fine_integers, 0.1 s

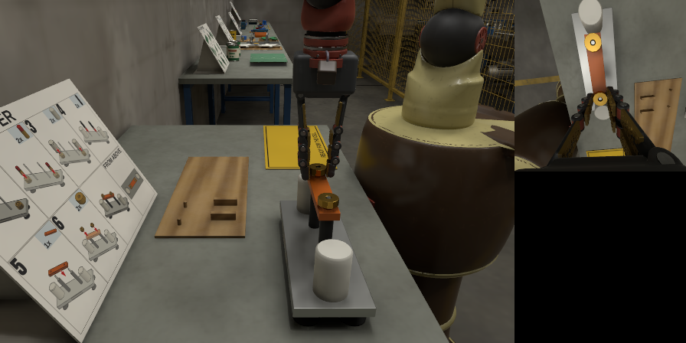R 438 174 160, -2 -1 -100, 92 -40 -1, 28. Camera 731 699 410, -30 -86 -41, -94 33 0
43791,17449,16040,26256,17193,-343,2775

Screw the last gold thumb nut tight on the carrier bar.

43908,17537,15987,29607,10320,-307,4191
